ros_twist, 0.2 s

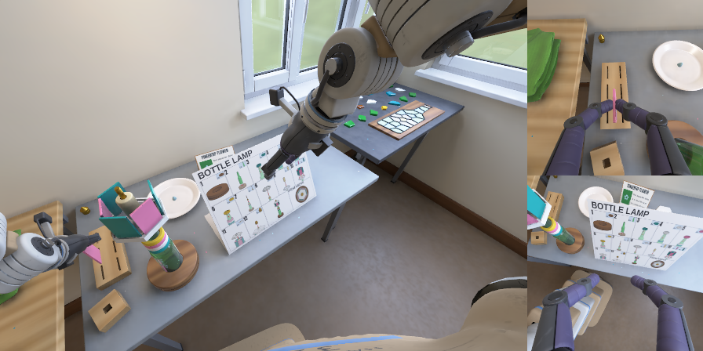R 379 -166 391, 38 18 -91, 42 -91 0, 46, tips 0 -31 146, 0 31 147. L 492 328 168, 60 17 -79, 28 -96 1, 0, tips 0 7 145, 0 -9 145. Base. Head -20 45. Camera 97 -27 678, 66 -24 -71, -34 -94 0

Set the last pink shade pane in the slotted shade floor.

right_twist: {linear: {x: 0.002, y: 0.000, z: -0.001}, angular: {x: 0.00, y: 0.00, z: 0.00}}
right_gripper: {position: 0.046}
right_thumb: {thumb_x: 0.000, thumb_y: 0.000, thumb_z: 0.000}
right_index: {index_x: 0.000, index_y: 0.000, index_z: 0.000}
left_twist: {linear: {x: -0.007, y: -0.003, z: 0.003}, angular: {x: 0.00, y: 0.00, z: 0.00}}
left_gripper: {position: 0.000}
left_thumb: {thumb_x: 0.000, thumb_y: 0.000, thumb_z: 0.000}
left_index: {index_x: 0.000, index_y: 0.000, index_z: 0.000}
cmd_vel: {linear: {x: 0.000, y: 0.000}, angular: {z: 0.00}}
head: {pan: 0.00, tilt: 0.00}
